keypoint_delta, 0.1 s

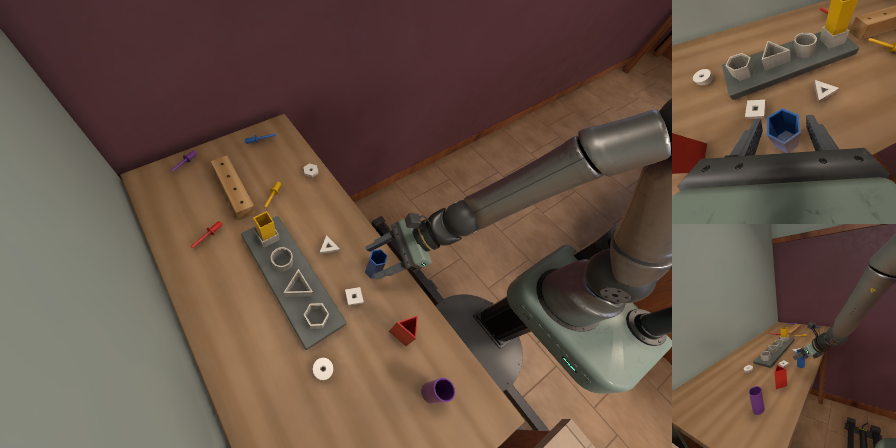R 141 720 327, -74 65 -17, -22 0 97, 63. Base. Camera 788, 5 86 51, 100 -6 0

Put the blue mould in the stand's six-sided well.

R501500499493500530506500471
